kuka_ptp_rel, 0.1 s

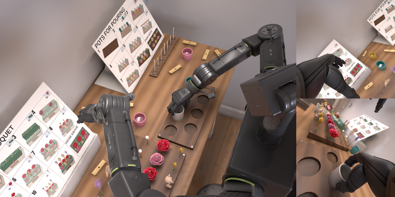R joints 46 84 -68 136 65 -32 7, 385 -202 856, 12 11 -99, 64 75 16, 45, tips 13 10 105, 20 68 105, 5 68 105, -8 36 47, -18 35 43. L joints 139 36 -120 101 100 -62 52, 541 118 1132, 0 0 -100, -99 17 0, 81, tips 13 10 103, 18 -89 104, 3 -90 105, -11 -90 102, -24 -88 86. Torso joints 656. Base. Camera 148 532 1993, 27 -53 -81, -91 -41 -4

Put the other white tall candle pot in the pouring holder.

R: PTP_REL {A1 -0.14, A2 -0.10, A3 -0.09, A4 -0.13, A5 -0.20, A6 0.12, A7 0.01}
R: GRIP(30.7)
R: SET_thumb({thumb_x -2.0, thumb_y -9.0, thumb_z 1.0})
R: SET_index({index_x 0.0, index_y 4.0, index_z 0.0})
R: SET_middle({middle_x 0.0, middle_y 5.0, middle_z 1.0})
